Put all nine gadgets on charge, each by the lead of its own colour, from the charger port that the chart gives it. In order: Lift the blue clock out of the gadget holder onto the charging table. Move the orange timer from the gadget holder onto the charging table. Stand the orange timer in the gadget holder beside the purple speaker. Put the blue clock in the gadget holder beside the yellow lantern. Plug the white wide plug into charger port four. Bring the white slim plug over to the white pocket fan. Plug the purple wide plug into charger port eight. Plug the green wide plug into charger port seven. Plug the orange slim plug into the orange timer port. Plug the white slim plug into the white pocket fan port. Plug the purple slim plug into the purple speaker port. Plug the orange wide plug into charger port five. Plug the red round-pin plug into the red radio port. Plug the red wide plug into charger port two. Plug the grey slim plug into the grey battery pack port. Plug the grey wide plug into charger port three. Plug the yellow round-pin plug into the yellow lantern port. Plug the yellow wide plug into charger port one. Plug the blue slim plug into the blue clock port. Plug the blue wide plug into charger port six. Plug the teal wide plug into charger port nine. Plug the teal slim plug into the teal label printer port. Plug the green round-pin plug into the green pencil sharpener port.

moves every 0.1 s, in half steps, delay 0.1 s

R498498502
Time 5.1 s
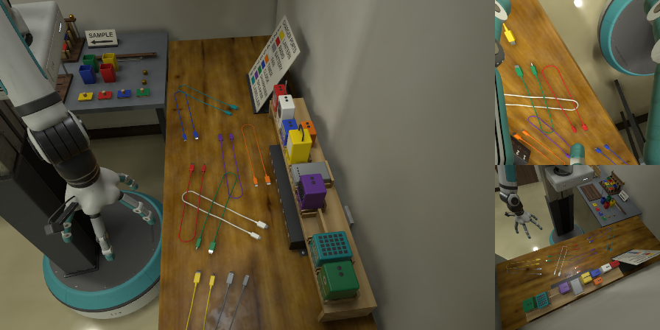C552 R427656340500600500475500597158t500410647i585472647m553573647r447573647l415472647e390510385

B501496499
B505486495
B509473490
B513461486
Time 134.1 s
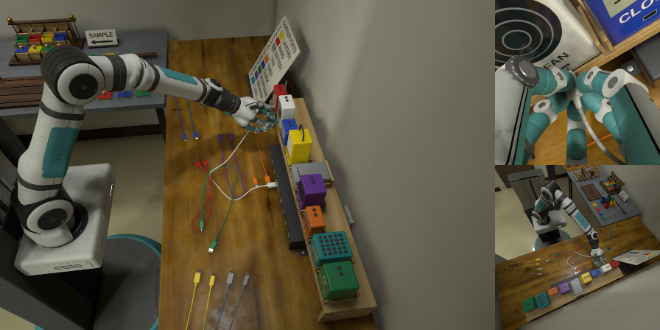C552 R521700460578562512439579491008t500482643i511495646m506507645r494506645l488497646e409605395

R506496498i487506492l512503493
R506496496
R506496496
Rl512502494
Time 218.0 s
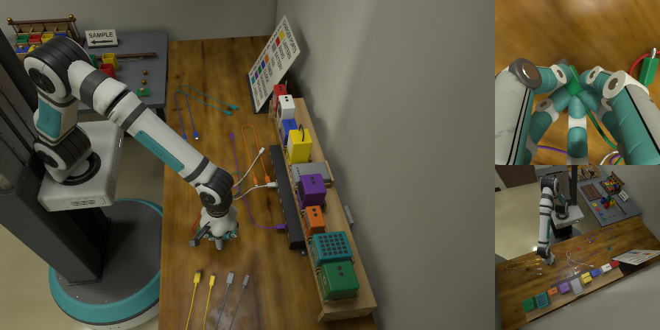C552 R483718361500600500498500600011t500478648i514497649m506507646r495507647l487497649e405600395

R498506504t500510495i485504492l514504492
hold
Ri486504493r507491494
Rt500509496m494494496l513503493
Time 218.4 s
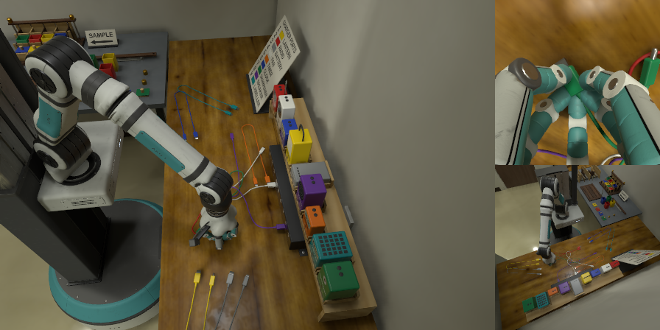C552 R483719361500600500498500600011t500478648i514497649m506507646r495508648l487497649e405600395

hold
Ri486503493m495494496r506491494
R498498500t500505497i492501495m498498497r502496496l507501495
Rt500499498i503498497m505507499r495506498l496498497
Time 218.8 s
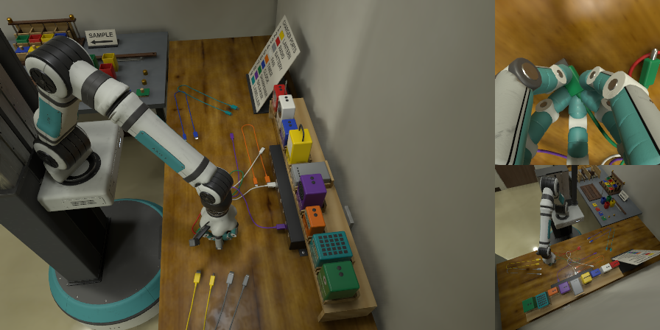C552 R483719361500600500498500600012t500478648i514497649m506508647r495508648l487497649e405600395

Rt500495499i511495498m509513500r490513499l488495498
Ri512495499m509514501r490514500l487495499
Rt500495500i510496500m507510501
R498496500t500501500i502499500m502502500r498503500l498499500
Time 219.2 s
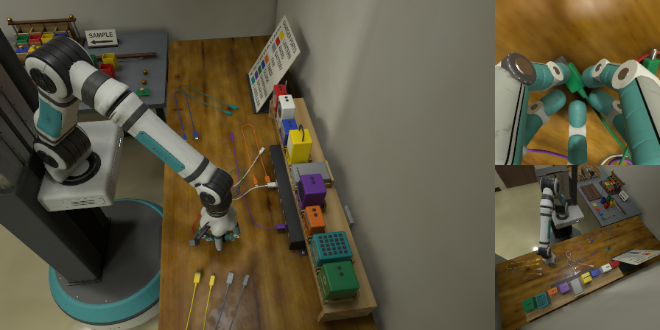C552 R483719362500600500498500600034t500474647i523493647m514520646r486519646l477493646e405600395

R498494500t500499500i502499500m501502500r498502500l498499500
R498490500t500498500i502499500m501502500l498499500
R500474500t500494500i505498500m503505500r497504500l495498500
R500458500t500498500i502499500m501501500r499501500l499500500
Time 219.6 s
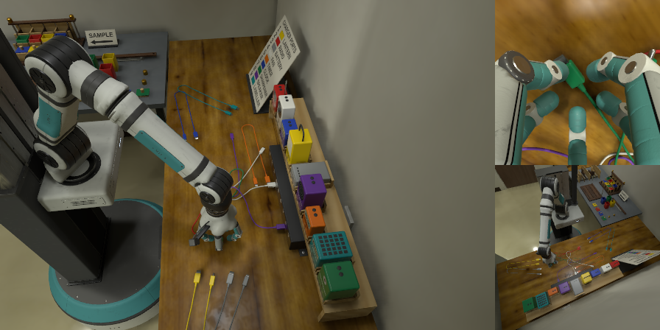C552 R483717362500600500498500600040t500472646i526491647m516523646r483522647l473491646e404599396

R498448500t500497500i504499500m502503500r498503500l497499500
R498448500t500496500i504499500m502503500r498504500l496499500
R498466500
Rt500498500
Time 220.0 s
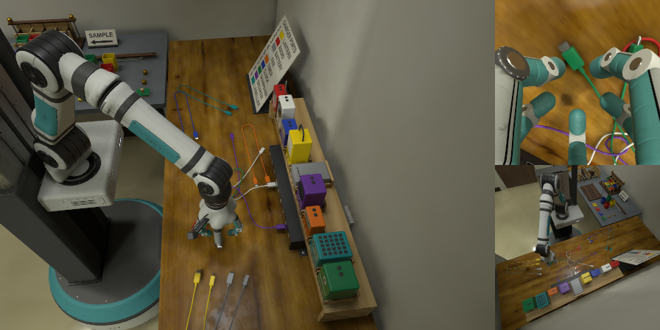C552 R483707361500600500498500600049t500467647i531490647m519526646r481526647l470490646e400597398

Rr499501500
hold
R498502500t500502500i498501500m500499500r501498500l501500500
R496520500500504500500t500503499i496501499m498497499r502496499l504501499
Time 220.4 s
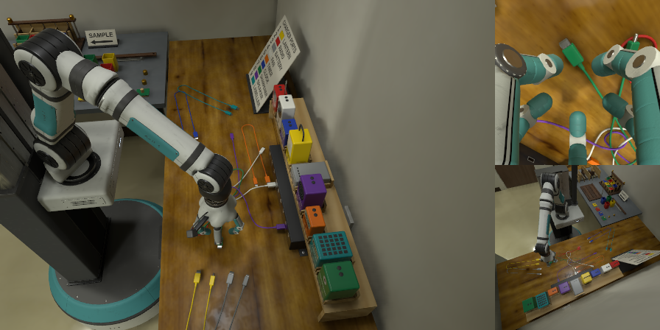C552 R483707362500600500498500600051t500466647i532490647m520527646r480527647l468490646e400597398

R496540500500508500500t500512495i483505493m490486493r510486493l516505493
R496542500500506500500t500501500i499500500m499499500r501499500l502501500
R498536500t500505498i492503497m496494497r505493497l507502497
R498526500t500495503i507498504m504506504r496506504l493498504
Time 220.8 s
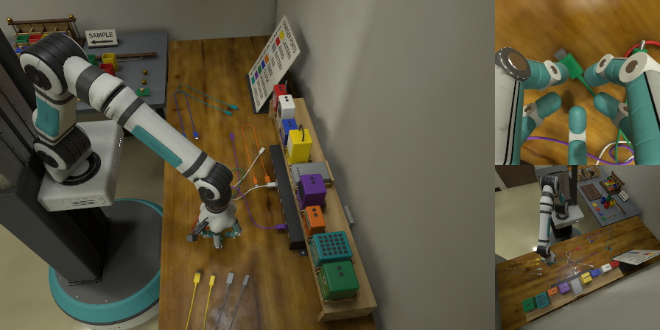C552 R483715362500600500502500600037t500472645i524492644m515521644r485521644l476492644e404599396

R498522500i505498502r497504502
R498514500
R498510500
R498508500
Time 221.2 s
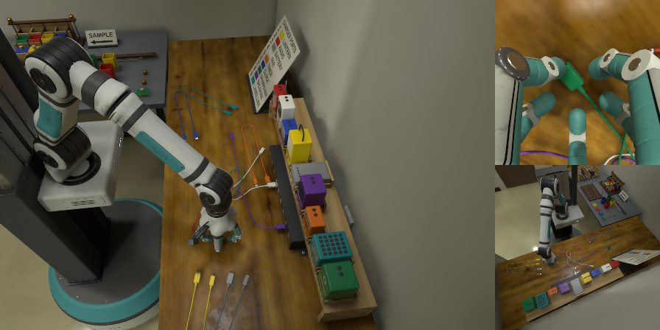C552 R483720362500600500502500600045t500469647i529490646m518525647r482524646l471491647e405600395

R498508500i501500500
R498508500
R498508502
R498506502
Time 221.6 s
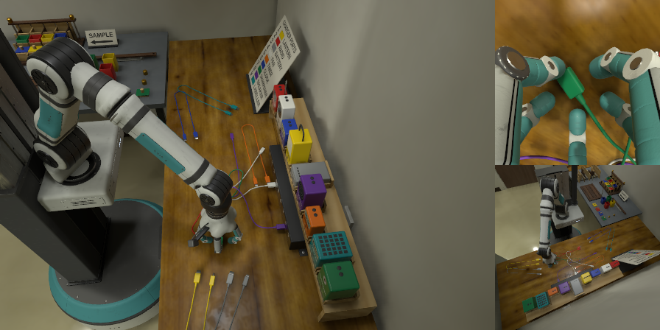C552 R483721361500600500502500600046t500469646i529490646m518525647r482525646l471491647e406600395

hold
hold
R498506502500502500500i497501500m498497500r502498500l504501500
Ri496502500m497495500r503497500l505502500
Ri496502500r503496500l505502500
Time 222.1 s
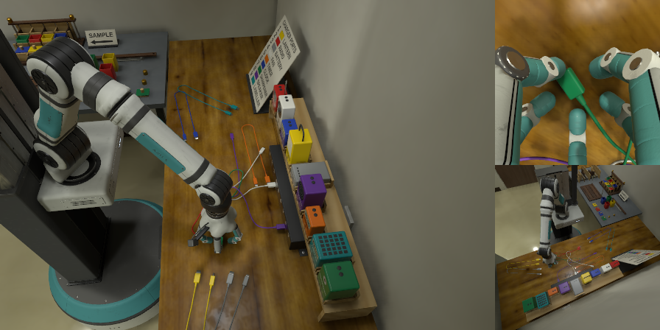C552 R483721361500600499503501600043t500469646i528491646m517523647r483523646l473491647e406600395

Ri496502500m497495500r502496500l506502500
Ri495501500m497495500r502496500l506502500
Ri495501500m497495500r503496500l506502500
R498506502500498500500i495501500m496495499r503496500l506502499
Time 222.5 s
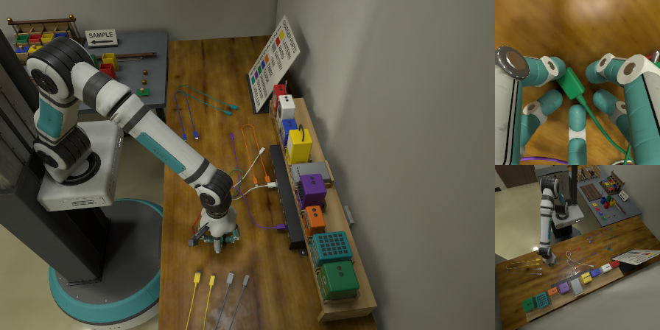C552 R483721361500600499503501600034t500469646i522493647m513517647r487518647l480494647e406600395

Ri495502500m496495499r503496500l506502499
R498506502500500500500i495502500m497496500r503496500l506502500
Ri495502500m497496500r503496500
R498506502500500502500i495502500r503496500l503501500
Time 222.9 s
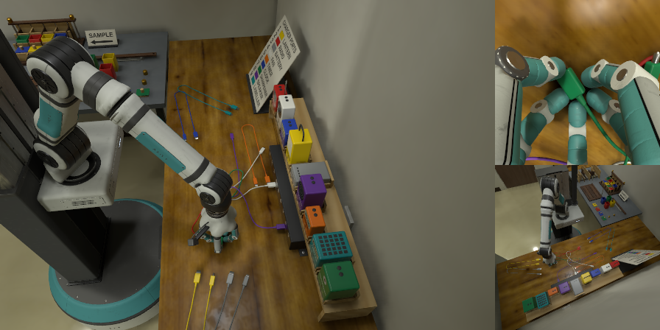C552 R483721361501600498502502600027t500469646i517495647m509513647r490514647l485496647e406600395

Ri499500499m499499499r501499499
R496506502t500502500i498501498m499499499r501499499l504501498
Rm499499499r501499499
hold
hold
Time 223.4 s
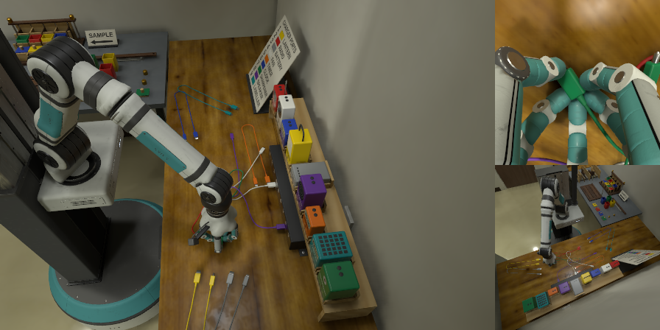C552 R483721361500600497502503600023t500470646i516496646m508511646r492512646l486496647e406600396

R496498504t500505498i494501497m497495497r503496497l508502496
R496490504t500507498i491502496m495493496r504494497l510503495
R498482502m495493496r504495497l510502495
R498478498l510502495
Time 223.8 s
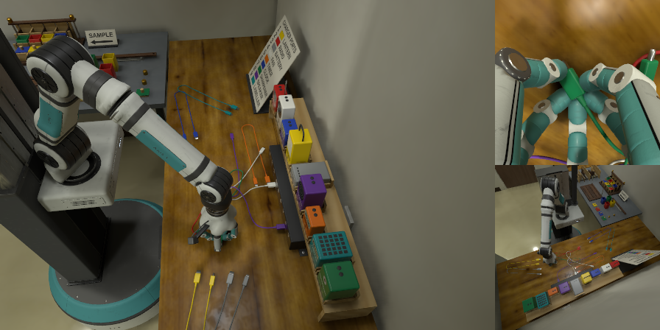C552 R483719362500600498502502600016t500475645i515495646m507509645r493509644l487496647e405599396

R498478498t500503499i491503496r503496498l511503495
R498480500t500503499m495494496
R500488500i490503495
Rr504496497
